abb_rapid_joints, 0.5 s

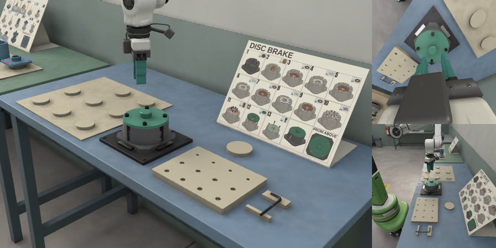R joints -28 108 118 122 -92 -57 123, 642 -136 205, 0 0 -100, 53 85 0, 36. Torso joints 564. Base. Camera -156 -1061 641, 66 61 -43, 69 -73 3
MoveAbsJ [-28.3,108.3,118.4,122.0,-91.9,-56.5,123.4], vmax, fine, tool0;
g_MoveTo 36.0;
Set_torso [564.4];
Set_base [0.0,0.0,0.0];

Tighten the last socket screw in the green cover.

MoveAbsJ [-28.1,108.3,118.4,121.8,-91.9,-56.6,123.4], vmax, fine, tool0;
Set_base [0.0,-19.4,0.0];
